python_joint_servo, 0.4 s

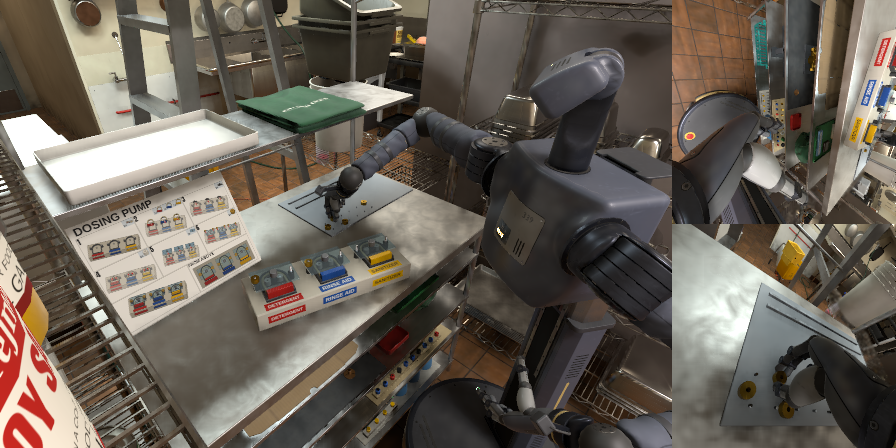R joints 92 86 -116 109 45 -77 111, 421 -548 24, 0 0 -100, 28 -96 -1, 14, tips 15 33 124, 24 62 125, 6 62 125, -10 40 63, -21 40 57. L joints -53 23 28 138 91 -78 61, 193 176 52, -13 -99 -5, -51 3 86, 96, tips 15 12 123, 21 -106 124, 4 -106 125, -13 -107 122, -28 -104 102. Torso joints 730. Base. Camera 608 601 771, -14 -82 -56, -98 18 -1
right.servo_j([1.608, 1.500, -2.031, 1.900, 0.777, -1.339, 1.929])
right.gripper.move(0.014)
right.move_thumb(0.015, 0.033, 0.124)
right.move_index(0.024, 0.062, 0.125)
right.move_middle(0.006, 0.062, 0.125)
right.move_ring(-0.010, 0.040, 0.063)
right.move_little(-0.021, 0.040, 0.057)
left.servo_j([-0.920, 0.410, 0.482, 2.408, 1.584, -1.368, 1.067])
left.gripper.move(0.096)
left.move_thumb(0.015, 0.012, 0.123)
left.move_index(0.021, -0.106, 0.124)
left.move_middle(0.004, -0.106, 0.125)
left.move_ring(-0.013, -0.107, 0.122)
left.move_little(-0.028, -0.104, 0.102)
torso.move(0.730)
base.move(0.000, 0.000, 0.000)

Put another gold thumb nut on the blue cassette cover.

right.servo_j([1.628, 1.486, -1.984, 1.975, 0.801, -1.439, 1.943])
right.gripper.move(0.001)
right.move_thumb(0.016, 0.044, 0.121)
right.move_index(0.023, 0.056, 0.124)
right.move_middle(0.006, 0.058, 0.124)
right.move_ring(-0.010, 0.040, 0.060)
right.move_little(-0.021, 0.040, 0.054)
left.servo_j([-0.918, 0.411, 0.482, 2.406, 1.585, -1.369, 1.067])
